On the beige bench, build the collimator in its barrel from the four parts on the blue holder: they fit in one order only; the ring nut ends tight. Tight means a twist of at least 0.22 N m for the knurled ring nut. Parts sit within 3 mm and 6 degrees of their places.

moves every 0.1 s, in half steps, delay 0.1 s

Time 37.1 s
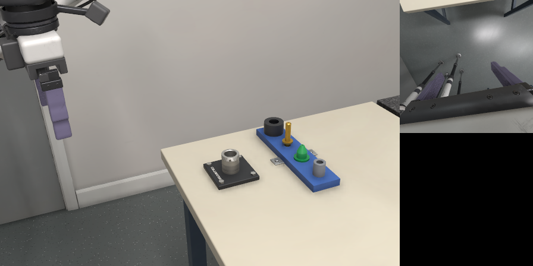C529 R442570396500600499544499410110e441533484

hold
B505498500
B517493500
B531486500
B540482499
B538483499
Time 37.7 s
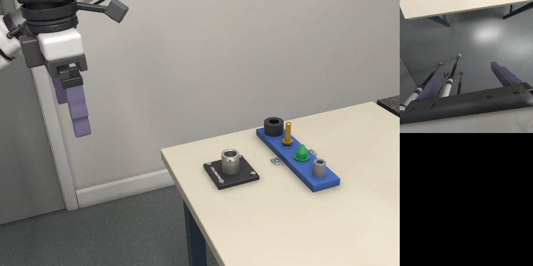C529 R451570396500600499544499410110e448533484

B526489500
hold
hold
hold
hold
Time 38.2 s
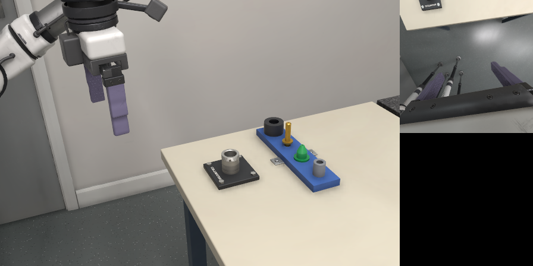C529 R460570396500600499544499410110e460533485

hold
hold
R515502513500500500460
R534508531500500500460
R553512551500500500460
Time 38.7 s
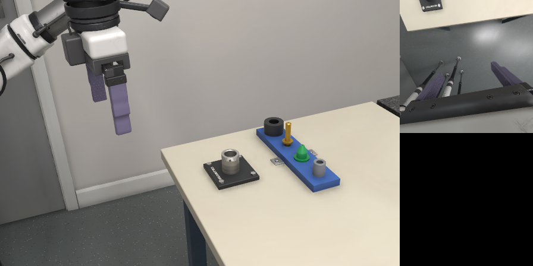C529 R464571399499600499544499410108e460535488

R565514562500500500460
R574516570500500500460
R577518573500500500461
R577518576
R579518574
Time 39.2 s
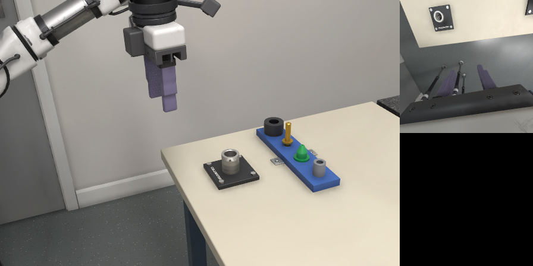C529 R483575417499600498544499410040e458542501

R579518574503500500500
R577518573
R577516573
R577518573e490514526
R577518573e485490519
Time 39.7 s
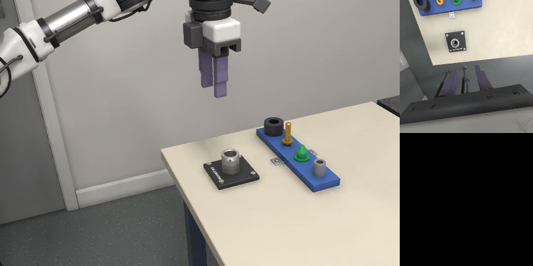C529 R504580437499600499544500410040e456548509

R577516573e488490513
R579514574e496502507
R579518574
R577520573
R575524569
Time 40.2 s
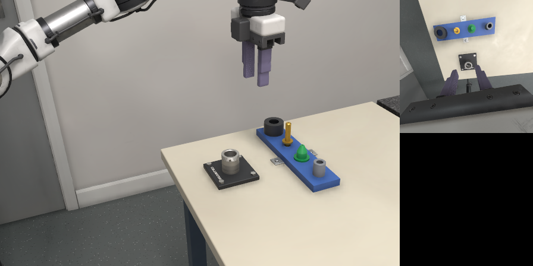C529 R525585456499600500544500410040e456549511

R570540563
R561556555
R543564539
R525564520
R510548507
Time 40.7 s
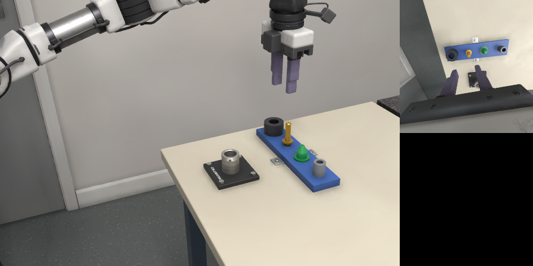C529 R538599469500600500544500410040e459556509

R504530501
R501514499
hold
hold
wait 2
R505516494
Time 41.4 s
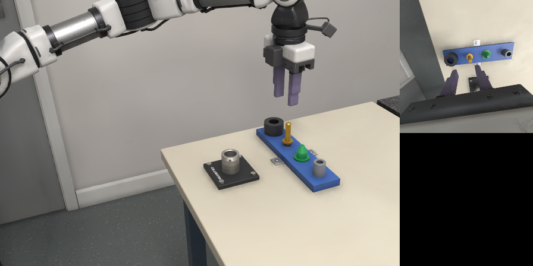C529 R539603469500600500544500410040e459559510

R508534488
R509554487
R508564491500500500487
R505560494
R501550499
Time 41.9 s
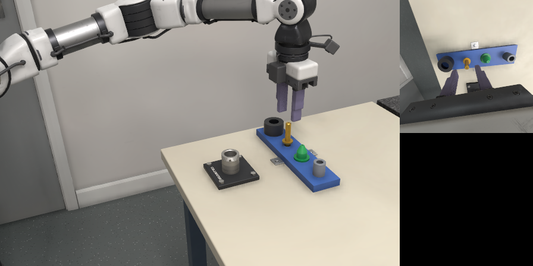C529 R541615467500600500544500410040e461565509

R500534500
R501520501
R500508500
hold
hold
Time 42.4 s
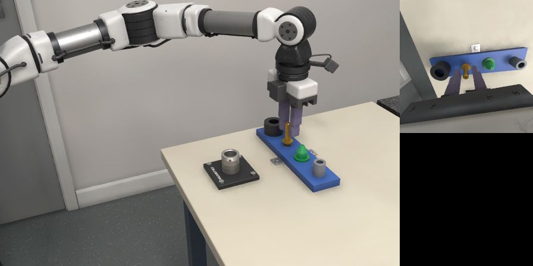C529 R541621466500600500544500410027e461567509

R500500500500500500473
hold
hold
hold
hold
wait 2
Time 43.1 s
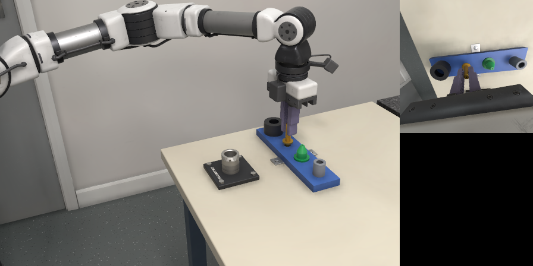C529 R541621466500600500544500410011e461567509

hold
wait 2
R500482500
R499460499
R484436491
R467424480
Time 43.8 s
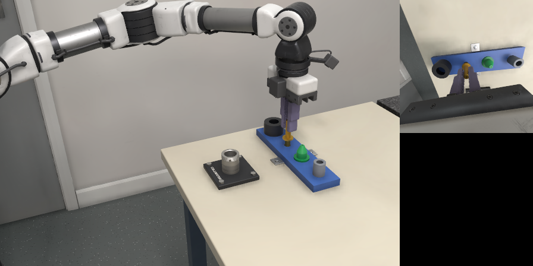C529 R541617466500600500544500410012e461566509

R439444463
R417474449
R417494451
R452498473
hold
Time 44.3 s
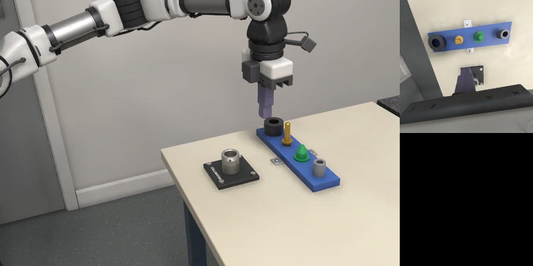C529 R523606456500600500544500410000e455559516

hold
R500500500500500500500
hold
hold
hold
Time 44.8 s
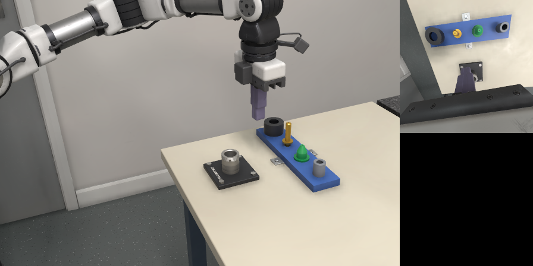C529 R523606456500600500544500410000e455559516

R517500511500500500540
R535500521
R557502533
R568502541
R565510538500500500500
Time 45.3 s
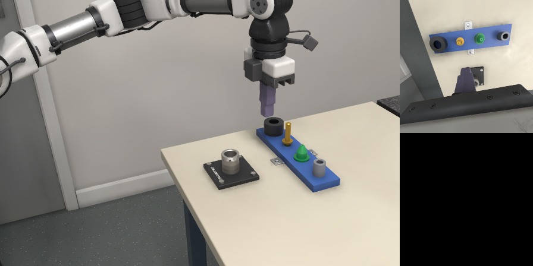C529 R531606461500600500544500410012e458559512

R552518532
R532522518
R515518508
R503512503
hold
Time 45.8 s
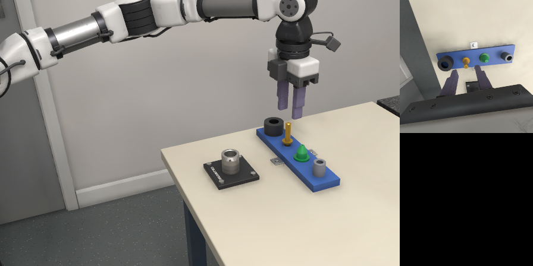C529 R541610466500600500544500410040e461562508

hold
hold
hold
R500516500
R500532500500500500487
R499542501
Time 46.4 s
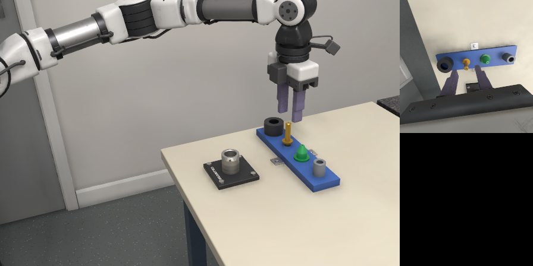C529 R541614467500600500544500410040e461564509

R500540500
R500532500
R500522500
R500512500
R500504500
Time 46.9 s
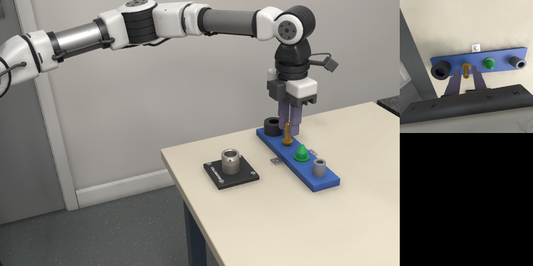C529 R541621467500600500544500410027e461567510

hold
R500500500499500501473
hold
hold
hold
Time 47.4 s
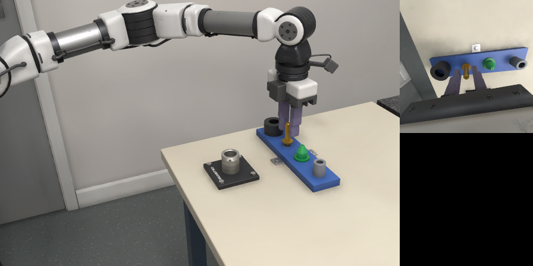C529 R541621467500600500544500410027e461567509

hold
hold
hold
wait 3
R500480500
R496460499
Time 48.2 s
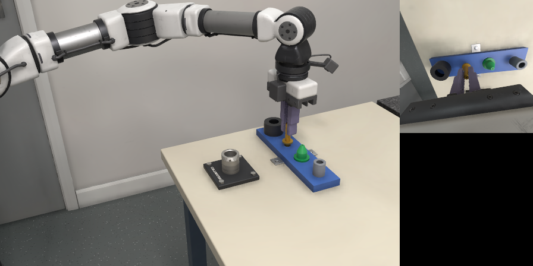C529 R541621467500600500544500410011e461567509

R484436491501500499500
R467426480
R439444460
R417472449
R405492444
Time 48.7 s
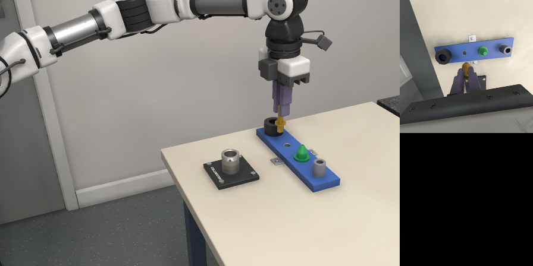C529 R531606461501600500544500410011e457559514

R407498445
R417502449
R433504458
R455508472
R475508483
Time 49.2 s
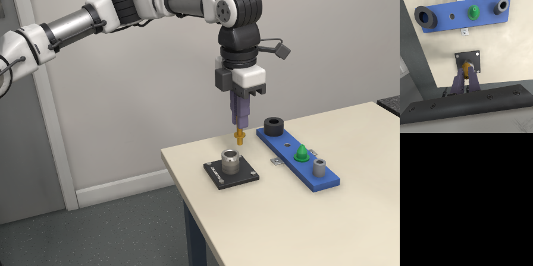C529 R511606449500600500544500410011e453558518

R488506492
hold
hold
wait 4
R500502500
R500508500
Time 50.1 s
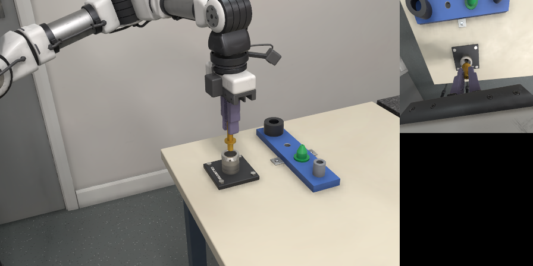C529 R508607447500600500544500410011e453558519

R500512500
R499512501
R499510501
R500510500
R500512500
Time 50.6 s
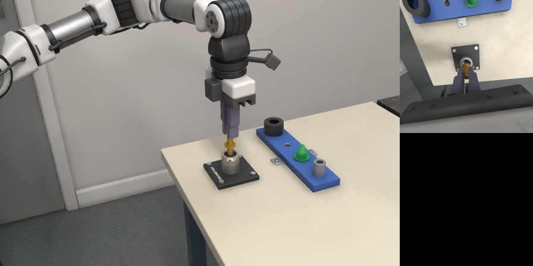C529 R507610447500600500544500410011e453559519

R500512500
R500510500
R500510500
R500512500
R500512500
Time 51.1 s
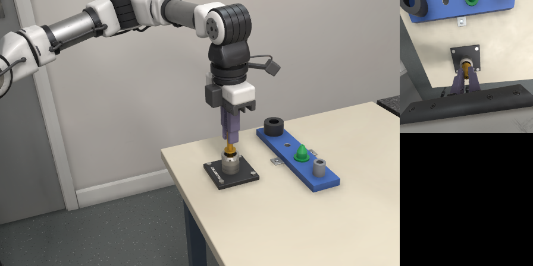C529 R507613447500600500544500410011e453561520

R500512500
R500510500
R500510500
R500512500
R500512500
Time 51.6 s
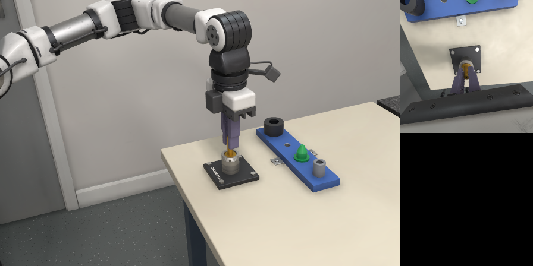C529 R508616447500600500544500410011e453562520

R500510500
R500510500
R500512500
R500512500
R500510500
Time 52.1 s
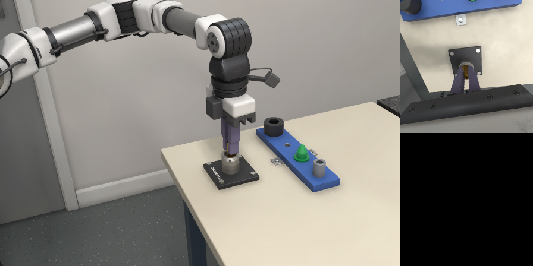C529 R508619447500600500544500410011e453564520

R500500500
hold
hold
hold
hold
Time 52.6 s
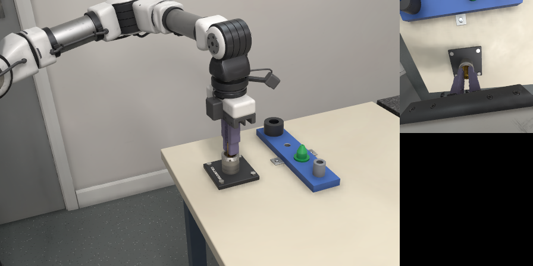C529 R508619447500600500544500410011e453564520

hold
R500500500500500500529
hold
hold
hold
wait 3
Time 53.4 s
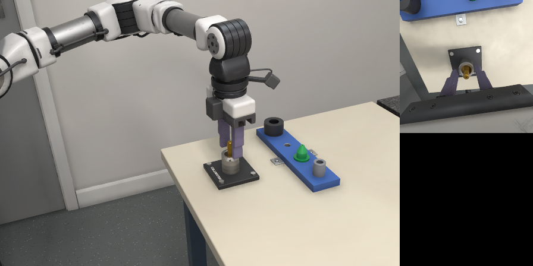C529 R508619447500600500544500410040e453564520

hold
R504472498
R514448497
R548452489
R584474482
R606492475
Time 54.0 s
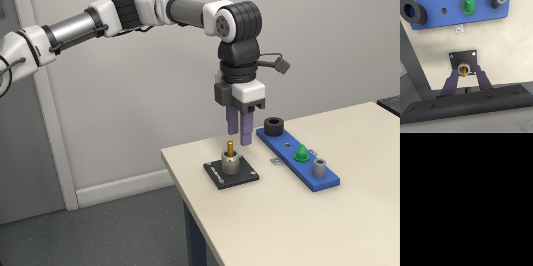C529 R514611446500600500544500410040e455560517

R611500474
R611504474
R608506477
R594516480
R574524484
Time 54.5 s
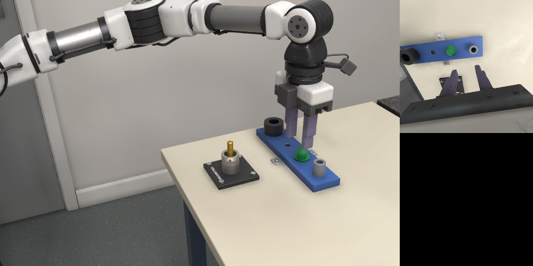C529 R545612438499600500544500410040e469562487

R546526491
R522524496
R508516500
hold
hold
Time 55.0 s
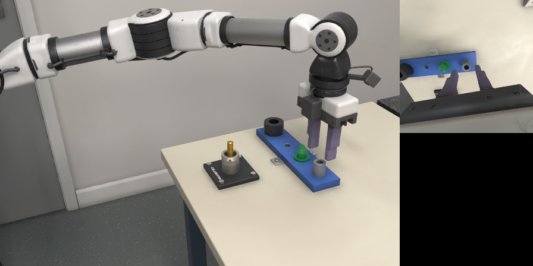C529 R551617437500600500544500410040e471565479

hold
hold
R500520500
R499538499
R499542501
R499528501
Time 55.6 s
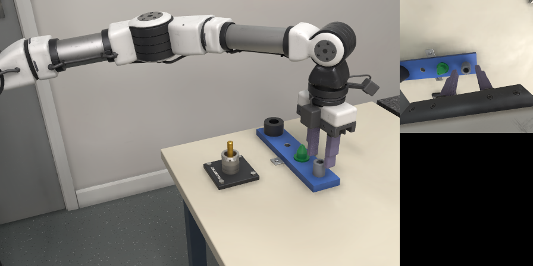C529 R551623437500600500544500410040e471568480

R500516500
hold
hold
R500498500500500500460
hold
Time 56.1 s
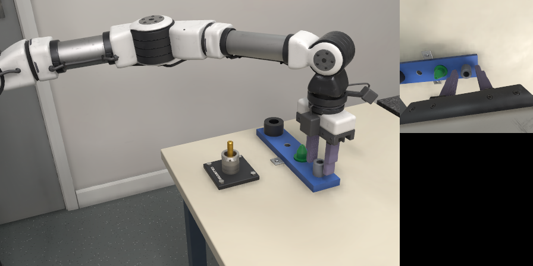C529 R551625437500600500544500410040e471569480

hold
hold
hold
hold
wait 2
R500482500
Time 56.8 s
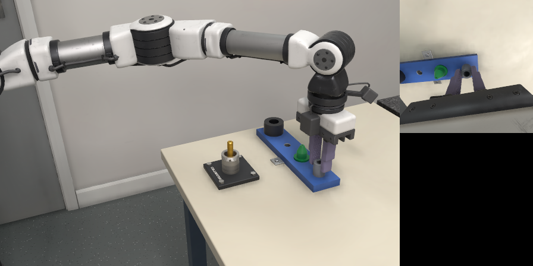C529 R551625437500600500544500410023e471569480

R497462500
R489436501
R475422507
R447430514
R419452518
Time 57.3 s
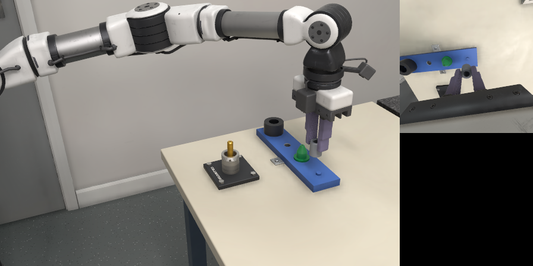C529 R545610438501600500544500410023e469561487

R402476522
R396490525
R395500523
R398502523
R412502520
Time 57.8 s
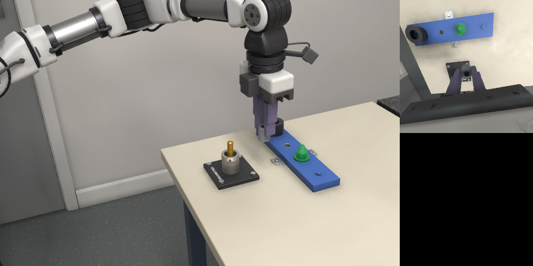C529 R519607444501600500544500410023e458557511

R429502516
R454506509
R473510505
R487508502
hold
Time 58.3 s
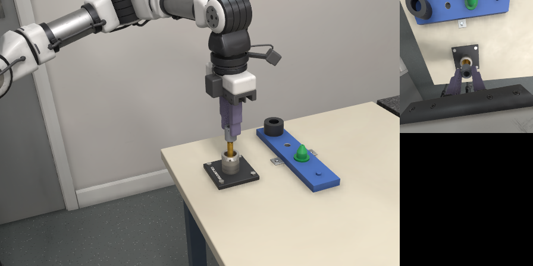C529 R507608447500600500544500410023e453557519

hold
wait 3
R501502501
R501506501
R500508500
R500510500
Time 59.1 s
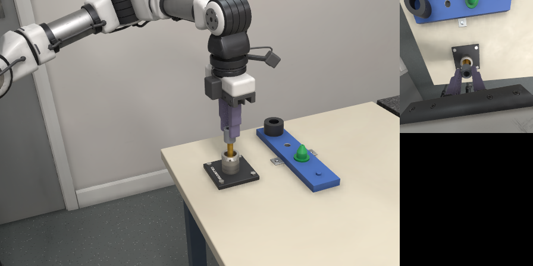C529 R507609447500600500544500410023e453558519

R500512500
R500512500
R500510500
R500510500
R500510500
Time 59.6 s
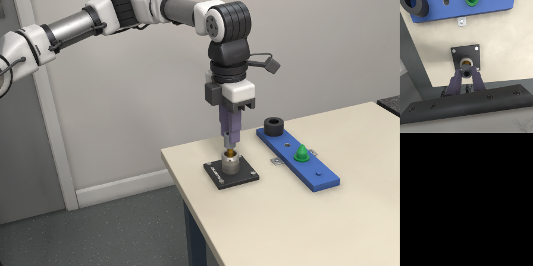C529 R507612447500600500544500410023e453560519

R500512500
R500512500
R500512500
R500510500
R500510500
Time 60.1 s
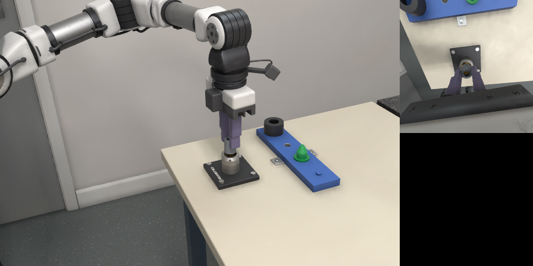C529 R507615447500600500544500410023e453561520

R500510500
R500512500
R500512500
R500510500
R500510500
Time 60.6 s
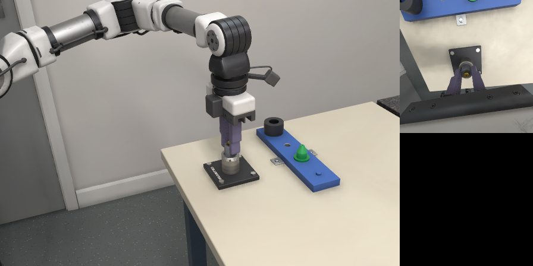C529 R507619447500600500544500410023e453563520

R500512500
R500512500
R500510500
R500500500
hold
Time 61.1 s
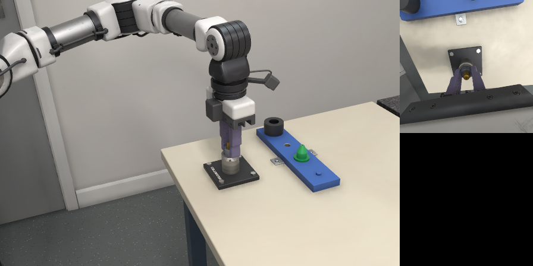C529 R507620447500600500544500410023e453564520

hold
hold
hold
hold
R500500500500500500517
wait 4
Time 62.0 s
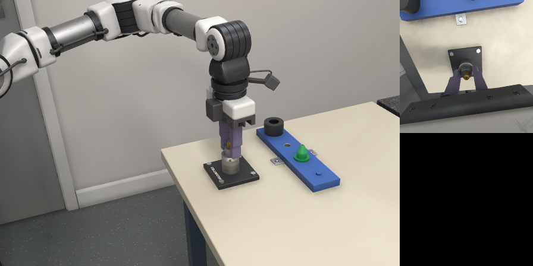C529 R507620447500600500544500410040e453563520

hold
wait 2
R500474500
R507452501
R538450505
R571466508
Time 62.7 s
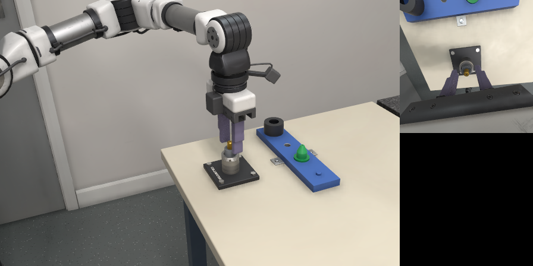C529 R509614447500600500544500410040e454560518

R594484513
R601498514
R603504515
R600508515
R584516514
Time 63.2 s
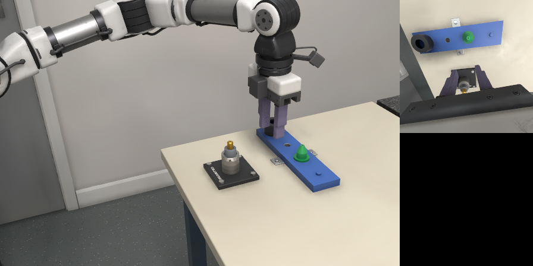C529 R534611451499600500544500410040e463561503

R564522510
R538524505
R519522503
R506514503
hold
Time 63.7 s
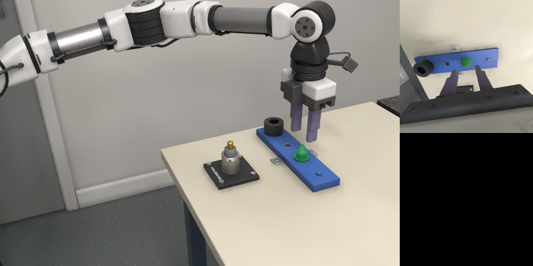C529 R546616452500600500544500410040e467564496

hold
hold
hold
R500518500
R500534500500500500496
R500546500
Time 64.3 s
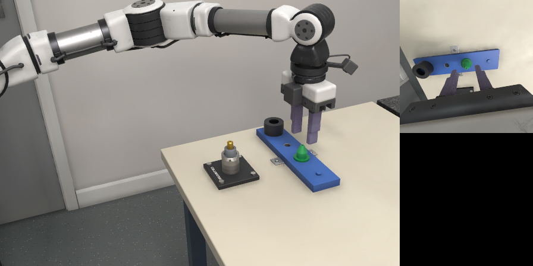C529 R546617453500600500544500410040e467565496

R500546500
R500536500
R500524500
R500512500
hold
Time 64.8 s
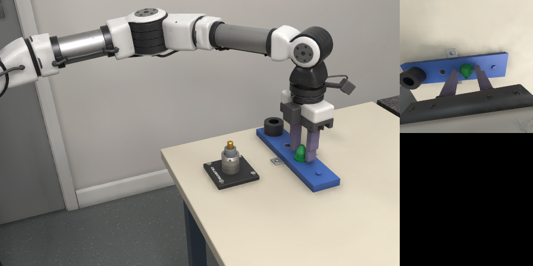C529 R546628453500600500544500410040e467570497

hold
R500498500500500500464
hold
hold
hold
